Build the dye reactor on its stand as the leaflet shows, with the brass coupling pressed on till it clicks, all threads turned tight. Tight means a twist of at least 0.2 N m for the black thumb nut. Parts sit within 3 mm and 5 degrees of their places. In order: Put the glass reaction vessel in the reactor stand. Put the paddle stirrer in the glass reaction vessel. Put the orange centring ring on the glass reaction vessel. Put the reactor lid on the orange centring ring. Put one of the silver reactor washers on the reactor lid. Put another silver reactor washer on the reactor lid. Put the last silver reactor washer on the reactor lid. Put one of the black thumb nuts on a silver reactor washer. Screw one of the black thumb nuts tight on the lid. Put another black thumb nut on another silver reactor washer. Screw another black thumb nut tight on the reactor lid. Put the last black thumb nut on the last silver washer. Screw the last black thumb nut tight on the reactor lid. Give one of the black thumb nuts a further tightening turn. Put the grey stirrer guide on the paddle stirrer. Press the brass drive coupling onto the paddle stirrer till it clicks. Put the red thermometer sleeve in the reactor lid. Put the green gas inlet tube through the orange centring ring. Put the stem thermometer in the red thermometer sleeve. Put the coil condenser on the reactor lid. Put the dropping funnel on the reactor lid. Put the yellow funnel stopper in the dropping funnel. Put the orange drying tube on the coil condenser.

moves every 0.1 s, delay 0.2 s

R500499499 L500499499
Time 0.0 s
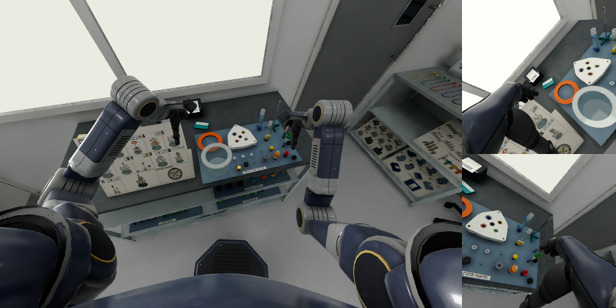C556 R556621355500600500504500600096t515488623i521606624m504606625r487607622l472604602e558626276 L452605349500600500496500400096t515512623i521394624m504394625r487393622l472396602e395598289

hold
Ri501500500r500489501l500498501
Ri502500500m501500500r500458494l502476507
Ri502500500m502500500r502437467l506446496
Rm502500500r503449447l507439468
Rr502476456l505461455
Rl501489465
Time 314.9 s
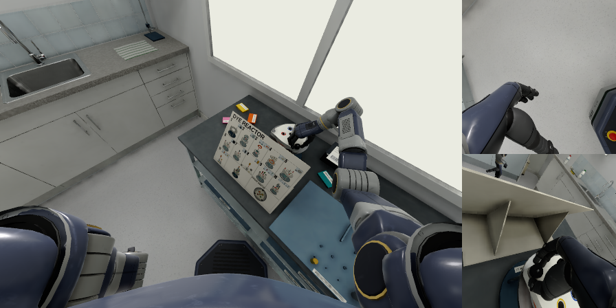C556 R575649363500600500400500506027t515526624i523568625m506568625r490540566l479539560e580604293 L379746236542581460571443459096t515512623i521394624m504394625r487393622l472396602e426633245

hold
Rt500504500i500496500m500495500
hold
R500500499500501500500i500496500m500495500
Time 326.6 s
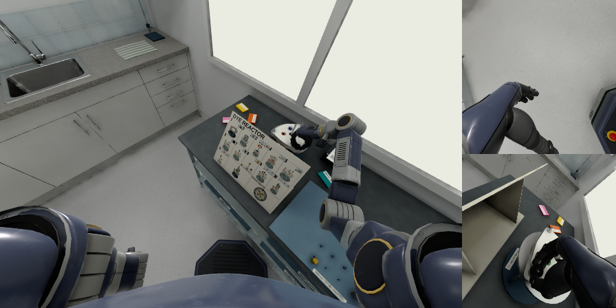C555 R575650363500600499453500588017t515531623i523563625m505563625r490540561l479539556e569626271 L379746236542581460571443459096t515512623i521394624m504394625r487393622l472396602e427633245

R500500499500554500500r500501497l500501498
R500500499500554499500
R500500499500555499500
R501499499500555500500t502524491r499501498l500501498
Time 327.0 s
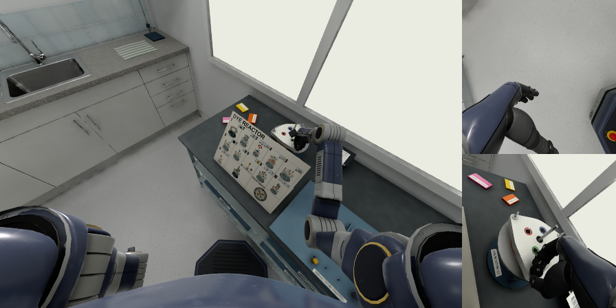C555 R575650363499600500542500591017t516531623i523563625m505563625r491541558l479540553e560629267 L379746236542581460571443459096t515512623i521394624m504394625r487393622l472396602e427633245

R501499499499555500500
R501499499499556500500
R501499499500556499500
R501499499500555499500
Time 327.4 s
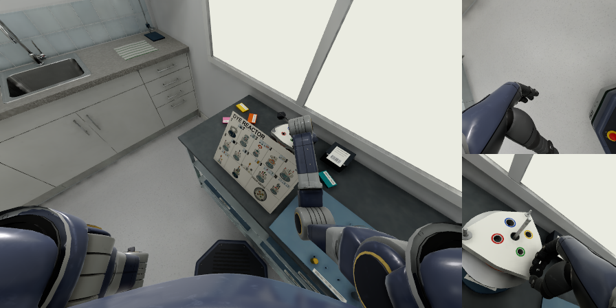C556 R575650363499600500592500540017t516531624i523563625m505563625r490542556l478541551e555624280 L379746236542581460571443459096t515512623i521394624m504394625r487393622l472396602e427633245

R501499498500554500500
R502499498500552500500
R501499498500538500500
R501499498500517500500
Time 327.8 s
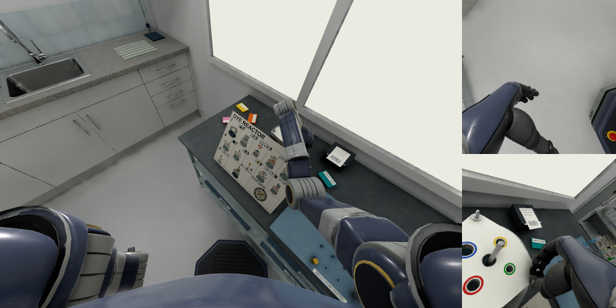C556 R575650363501600500591500460017t516531624i523563625m505562625r490542556l478541551e549608299 L379746236542581460571443459096t515512623i521394624m504394625r487393622l472396602e427633245

R501499498500504501500t500521492i499489496m501490496r500501499l500501500
Rt500518494i499491497m501491497
Rt500522492i498489496m500490496
Rr500501500
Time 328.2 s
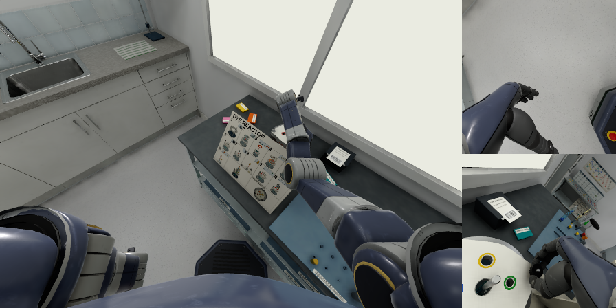C556 R575650363500600500579500438017t516531624i524563625m506563625r490542556l478542551e548604302 L379746236542581460571443459096t515512623i521394624m504394625r487393622l472396602e427633245

R501499498500499500500t500511497i499495499m500495498
R501499498500497500500t500499500i501500500m501500500r500499500
R501499498500484500500t500498500i501502500m500502500r500499500
R501500498500465500500t500498500i500503500m500503500e508532473
R501500498500452500500t500498500
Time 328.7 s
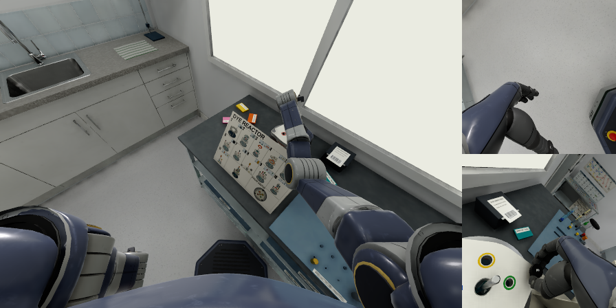C556 R575649363500600500581500442020t516529624i524564625m507564625r490542556l478542551e549607300 L379746236542581460571443459096t515512623i521394624m504394625r487393622l472396602e427633245

R500500498500448500500m500502500
R500500499500447501500
R500500499500447501500t499500500m500501500r500499502l500499502
R501500499501447500500t499500500i500501500m500501500r500499504l501498503
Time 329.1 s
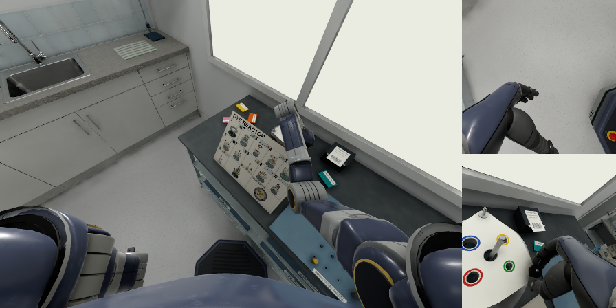C555 R575650363500600500600500509025t516526624i524566625m506566625r490542556l478542551e554622283 L379746236542581460571443459096t515512623i521394624m504394625r487393622l472396602e427633245

R501500499501447500500
R501499499500446500500r500500504l501499503
R501499499500446500500r500500502
R501500499501447501500r500500503l500499502
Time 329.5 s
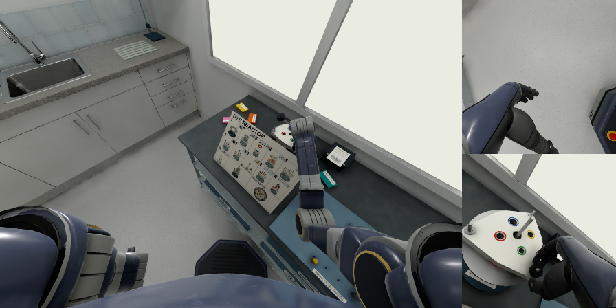C555 R575650363500600499554501584026t515526624i524567625m506567625r490541560l479540554e559629269 L379746237542581460571443459096t515512623i521394624m504394625r487393622l472396602e427633245

R502500499501447501500l500500502
R502499500501447501500r500500502l500500502e525489512
R501499500500447501500
R502499499500459501500r500500502l500500501
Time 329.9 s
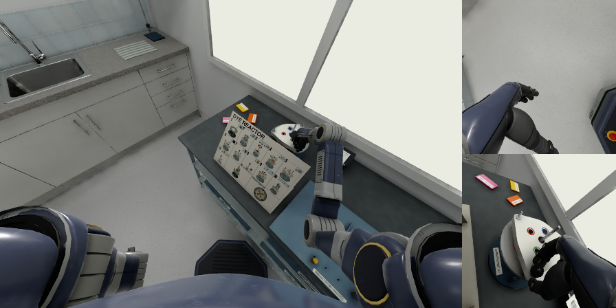C555 R575650363501600500487500599026t515526624i524567625m506568625r490541563l478539557e567627269 L379746237542581460571443459096t515512623i521394624m504394625r487393622l472396602e427633245

R501499499500480501500l500500501
hold
Rr500499501l501500501
Rr500499501
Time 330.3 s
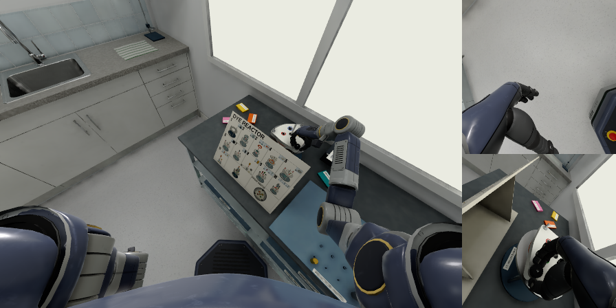C556 R575650363500600500443500582026t515526624i524567625m506568625r490541565l478539558e572623274 L379746236542581460571443459096t515512623i521394624m504394625r487393622l472396602e426633245

Rt500504500i500496500m500495500l501500501
Rr500500501
R501499499500501500500i500496500
R501500499500502500500t500503500m500497499
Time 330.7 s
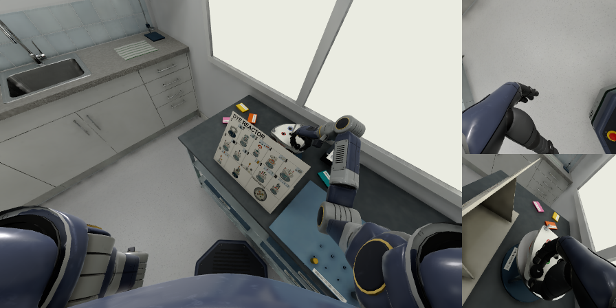C555 R575650363500600500443500582022t515529624i524565625m506565626r490540566l479539559e572623274 L379746236542581460571443459096t515512623i521394624m504394625r487393622l472396602e427633245

R501500499500513500500t501514496i499494498m499493497r500500498l500500498
R500500498500534500500t502524491i498489496m499488494r500500497
R500500498500548500500t503526490i498487495m499487494l500500497
R500499499500553500500t503525490i497486495m500486494r500500497
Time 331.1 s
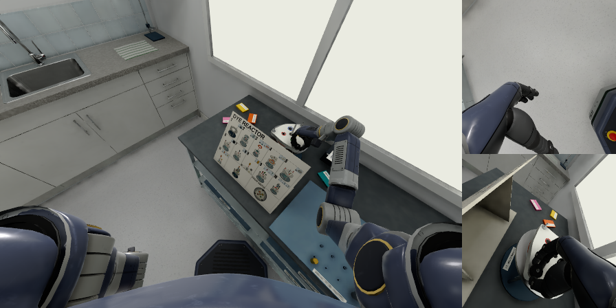C556 R575650363500600499456500590018t515531624i524564625m506564625r490540565l479539558e569626271 L379746236542581460571443459096t515512623i521394624m504394625r487393622l472396602e427633245

R500499499500554499500r500500497l501500498
R500499499500553499500r500500497l501501498
R500499499500553500500r500500497l501501498
R501499499500554500500
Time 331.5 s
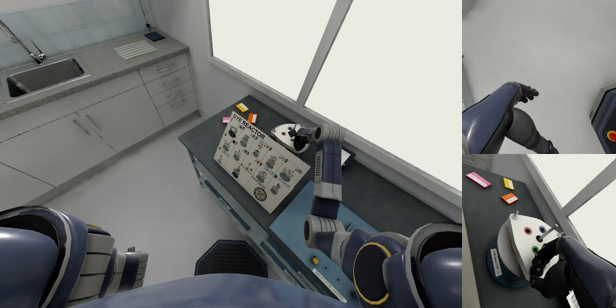C555 R575650363500600500533500594017t515532623i524564625m506564625r490540561l479540556e560629267 L379746236542581460571443459096t515512623i521394624m504394625r487393622l472396602e427633245

R501499499500554499500r500501497l500500498
R501499499500554499500
R501499499500554500500m499487495l500500498
R502499499500553500500
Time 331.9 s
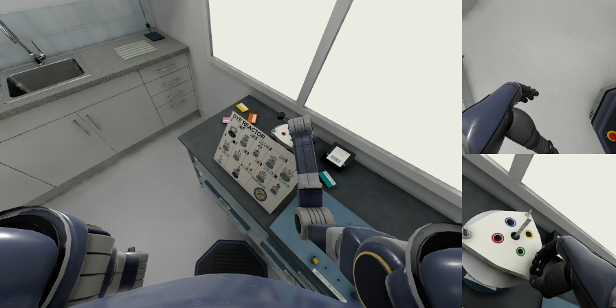C556 R575650363500600500591500541017t515532624i524563625m506564625r491541558l479540553e555624280 L379746236542581460571443459096t515512623i521394624m504394625r487393622l472396602e427633245

R502499499500553500500r499501499l500501499
R502499498500552500500
R501499498500541500500
R501499498500521500500t503526490i498487496r500501499l500501499
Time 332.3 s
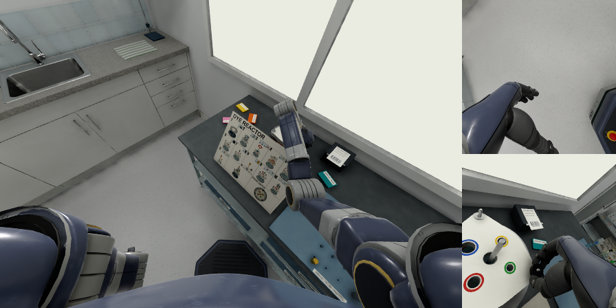C556 R575650363500600500593500462017t515531624i523563625m506563625r490541557l479541552e549609298 L379746236542581460571443459096t515512623i521394624m504394625r487393622l472396602e427633245

hold
hold
Rt502524491i498488496m500489495r500501499
Rt501514496i499493498m500494498
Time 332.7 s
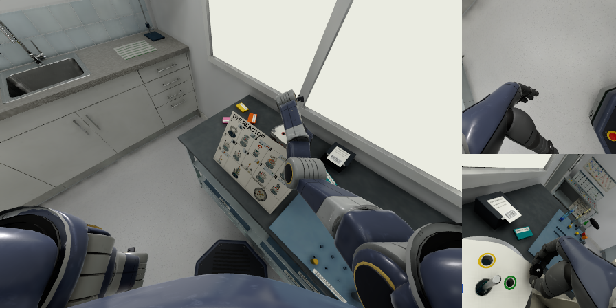C556 R575650363501600500578500438017t515531624i524563625m505563625r490542556l478542551e548604302 L379746236542581460571443459096t515512623i521394624m504394625r487393622l472396602e427633245

Rt500501500i500499500m500499500r500500501
Rt500499500i500501500m500501500r500499501
Rt500498500i500503500m500503500
Rt500497500i500504500m500504500
Rt500495500i500506500m500506500r500500502l500499501
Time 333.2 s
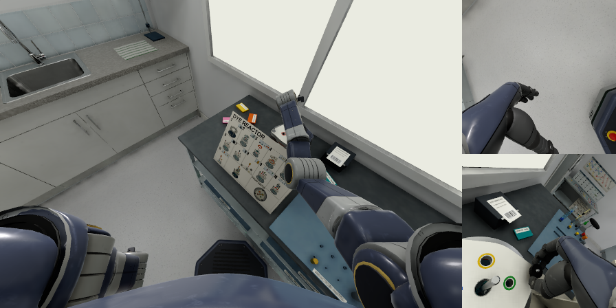C556 R575650363501600500579500438021t516528624i524565625m506564625r490542556l478542551e548604302 L379746236542581460571443459096t515512623i521394624m504394625r487393622l472396602e427633245

Rt500494500m500505500r500499502l500499503
Rt500496500r500499506l501497504
Rt500499500m501502500r500499504l501498505
Rl500499502
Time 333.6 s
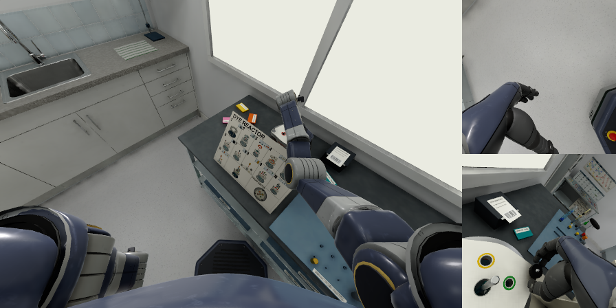C556 R575650363501600500579500438033t515522624i524570625m506570625r490541561l479540554e548604302 L379746236542581460571443459096t515512623i521394624m504394625r487393622l472396602e427633245

Rr500500502l500500502
Rl500500502
R501494498500499500500r500500502
R501485496500498500500r500500502l500500502
R502480493500497500500r500500502e496505496
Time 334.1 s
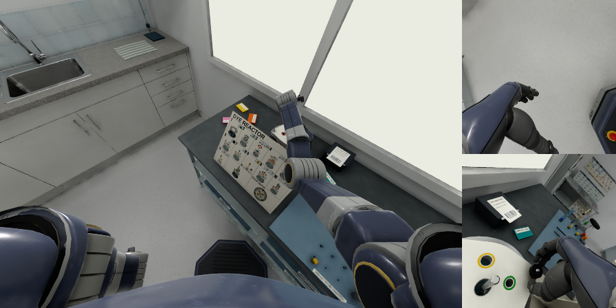C556 R575650363500600500579500439033t515523624i524570625m507571625r490541563l478539557e548604302 L379746236542581460571443459096t515512623i521394624m504394625r487393622l472396602e427633245

R506483487500496500500l500500502e483510491
R508486482500496500500e477512488
R509488480500496499500e481512487
R513491473500495499500l501500500e485517482
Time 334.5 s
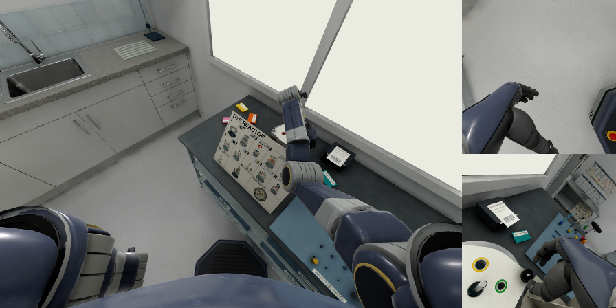C556 R577642359500600500582500443033t515523624i524570625m507571625r490541565l478539559e543608298 L379746236542581460571443459096t515512623i521394624m504394625r487393622l472396602e427633245

R519495461500494499500e486524473
R523498452500494499500e486526467
R524498449500494499500e487523467
R524498449500493499500e487519468
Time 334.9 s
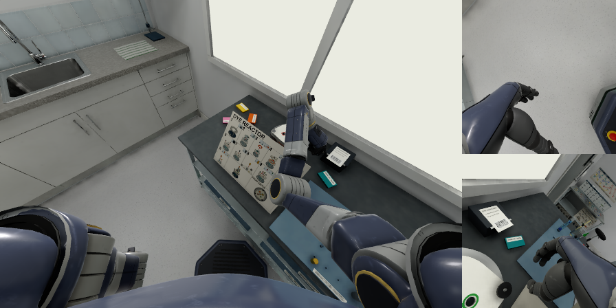C556 R583639346501600501586500450033t515523624i524570625m507571625r490541565l479539560e536618287 L379746236542581460571443459096t515512623i521394624m504394625r487393622l472396602e427633245

R524498449499493498500e488516469
R524498450499493498500e494515468
R524498450500493499500e505517466
R524498450500493499500e512517463
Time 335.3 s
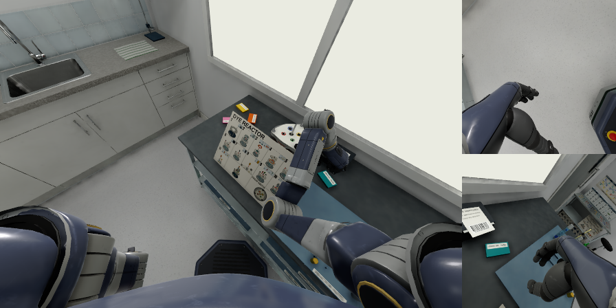C555 R593638324503600501591498459033t515523624i524570625m507571625r490541565l479539560e532626273 L379746237542581460571443459096t515512623i521394624m504394625r487393622l472396602e427633245

R524498450500494499500
R523498450500494499500
R523499450500493499500
R524499450500493500500
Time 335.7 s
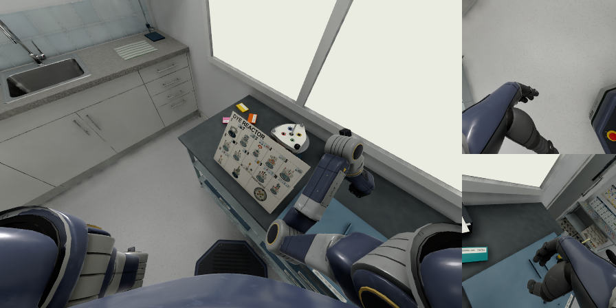C555 R603637302504600502595497468033t515523624i524570625m507571625r490541565l479539560e538633256 L379746237542581460571443459096t515512623i521394624m504394625r487393622l472396602e426633245

R524498449500493500500
R524498449501493499500
R523497450501494499500
R523497450500494499500
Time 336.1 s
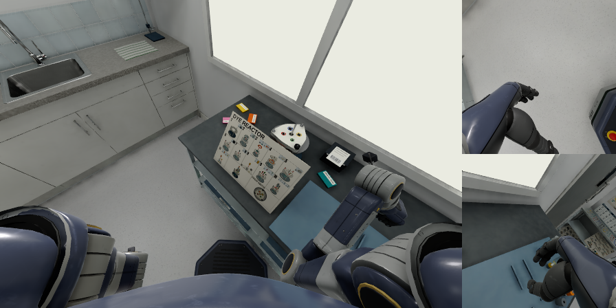C555 R614637280504600503598496479033t515523624i524570625m507571625r490541565l479539560e547634233 L379746237542581460571443459096t515512623i521394624m504394625r487393622l472396602e426633245

R523498450500493499500
R522498451501493500500e492487462
R523498451501493500500e491488470
R524499451501493499500e492489476
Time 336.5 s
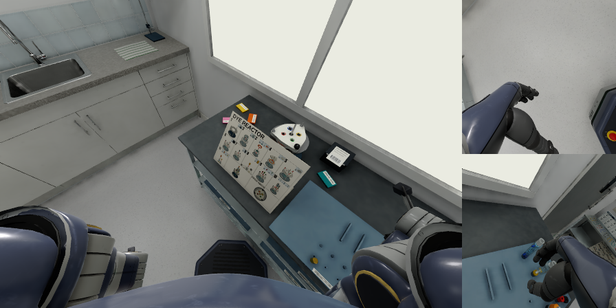C555 R623636259505600504599495489033t515523624i524570625m507571625r490541565l479539560e546630215 L379746237542581460571443459096t515512623i521394624m504394625r487393622l472396602e426633246

R523499451501493499500e495489476
R523499451501493499500
R523499451501493499500
R523502451501493499500
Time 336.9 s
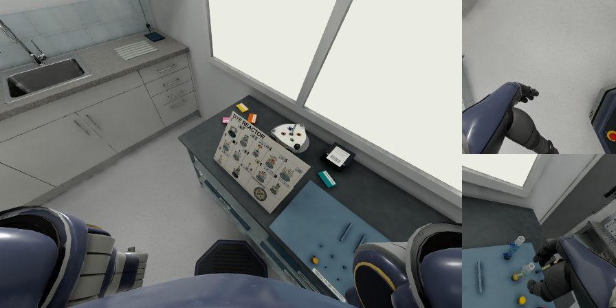C555 R633635237505600506600495500033t515523624i524570625m507571625r490541565l479539560e544624203 L379746237542581460571443459096t515512623i521394624m504394625r487393622l472396602e427633246

R523509452501492499500
R522519456501491499500
R520530463501491499500
R516540472500491499500
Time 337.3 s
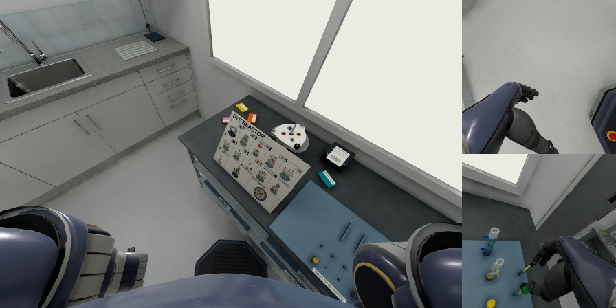C555 R643637216505600508599494512033t515523624i524570625m507571625r490541565l479539560e545617194 L379746237542581460571443459096t515512623i521394624m504394625r487393622l472396602e427633246

R511548482500491499500
R506553492501491499500e502510512
R503555500501492499500
R502553503500493499500
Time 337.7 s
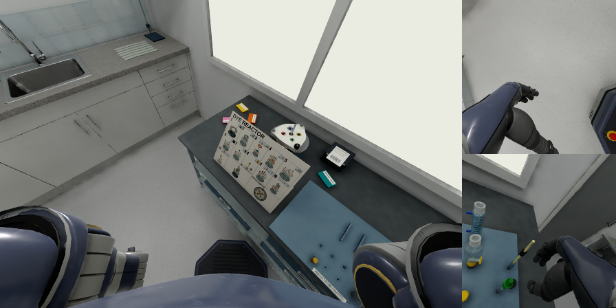C555 R650655204505599510596493525033t515523624i524570625m507571625r490541565l479539560e547618195 L379746237542581460571443459096t515512623i521394624m504394625r487393622l472396602e426633246

R501548503500494499500
R500539502500495499500
R500527502
R500515501500498500500
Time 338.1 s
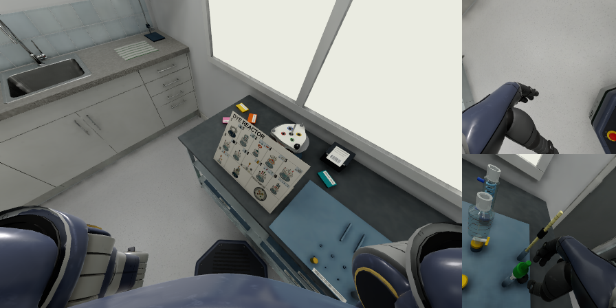C555 R650678205505599511593491535033t515523624i524570625m507571625r490541565l479539560e549621199 L379746237542581460571443459096t515512623i521394624m504394625r487393622l472396602e426633246

R500505501500499500500
hold
hold
hold
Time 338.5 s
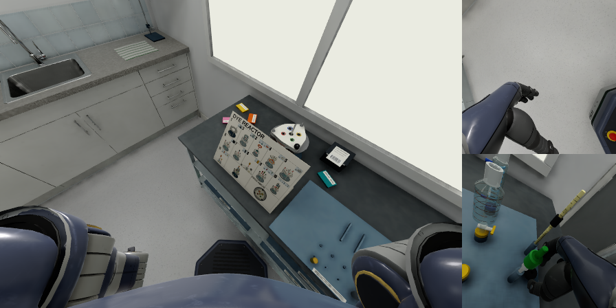C555 R650683205505599512592491537033t515523624i524570625m507571625r490541565l479539560e550621199 L379746237542581460571443459096t515512623i521394624m504394625r487393622l472396602e426633246

hold
hold
R500501501
R500501502
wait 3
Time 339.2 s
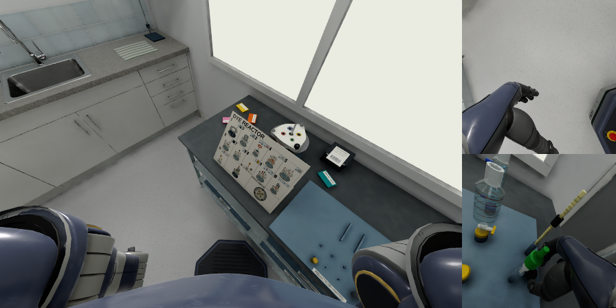C555 R650684206505599512592491537033t515523624i524570625m507571625r490541565l479539560e550621200 L379746237542581460571443459096t515512623i521394624m504394625r487393622l472396602e426633246

R501505500
R501510501
R501512501
R501510501
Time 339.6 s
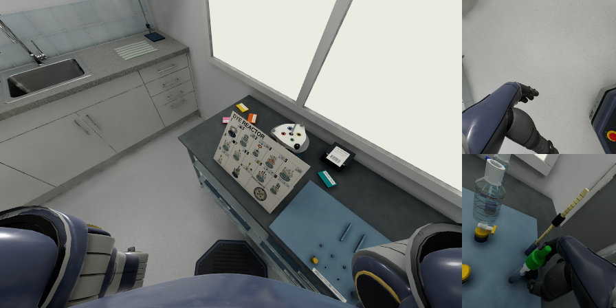C555 R651686206505599512592491537033t515523624i524570625m507571625r490541565l479539560e551622200 L379746237542581460571443459096t515512623i521394624m504394625r487393622l472396602e427633246

hold
hold
R500500500
hold
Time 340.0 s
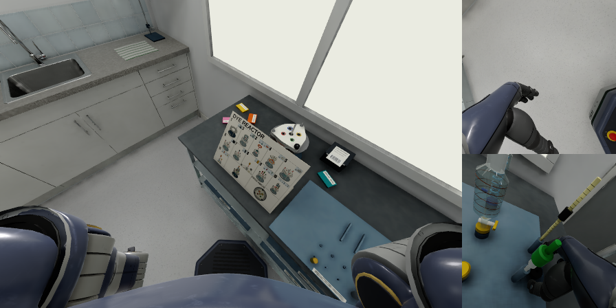C555 R651688206505599512592491537033t515523624i524570625m507571625r490541565l479539560e552622200 L379746237542581460571443459096t515512623i521394624m504394625r487393622l472396602e426633246

Rt500504500i500496500m500496500
Rt500505500i500495500m500495500
Ri500495500m500495500
Rt499504500i500495500m500495500
Rt499504500i500495500m500495500
Rt500501500i500495500m500495500
